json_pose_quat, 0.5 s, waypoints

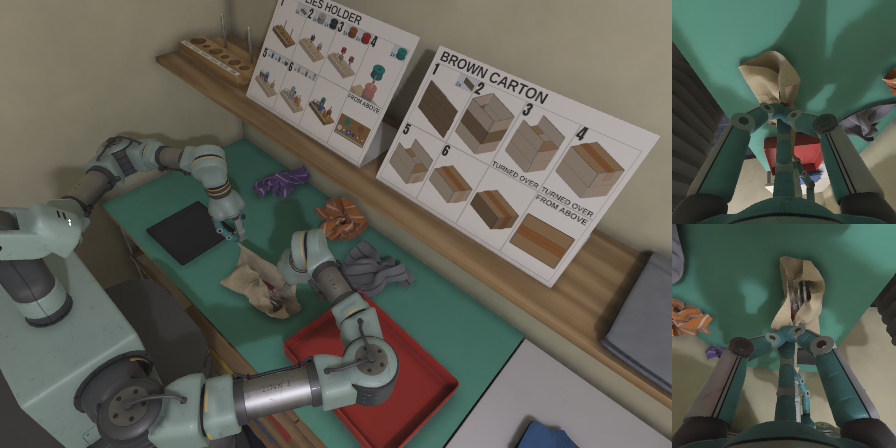R 484 -57 152, 11 43 -90, -85 50 13, 0, tips 0 -6 146, 8 -1 147, -3 7 147. L 471 139 155, 8 -23 -97, 91 41 -2, 0, tips 0 3 145, 8 -3 148, -6 -3 148. Base. Camera 47 -579 1043, 53 46 -71, 70 -71 6
{"right": {"position": [0.484, -0.057, 0.152], "rotation": [0.155, -0.471, 0.853, 0.164], "gripper": 0.000, "thumb": [0.000, -0.006, 0.146], "index": [0.008, -0.001, 0.147], "middle": [-0.003, 0.007, 0.147]}, "left": {"position": [0.471, 0.139, 0.155], "rotation": [0.097, 0.537, 0.835, -0.076], "gripper": 0.000, "thumb": [0.000, 0.003, 0.145], "index": [0.008, -0.003, 0.148], "middle": [-0.006, -0.003, 0.148]}, "base": [0.000, 0.000, 0.000]}

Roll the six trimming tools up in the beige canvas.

{"right": {"position": [0.477, -0.059, 0.162], "gripper": 0.040, "thumb": [0.000, 0.021, 0.127], "index": [-0.028, -0.016, 0.116], "middle": [0.027, -0.016, 0.117]}, "left": {"position": [0.464, 0.140, 0.164], "gripper": 0.040, "thumb": [0.000, -0.020, 0.128], "index": [-0.026, 0.015, 0.117], "middle": [0.029, 0.016, 0.116]}}
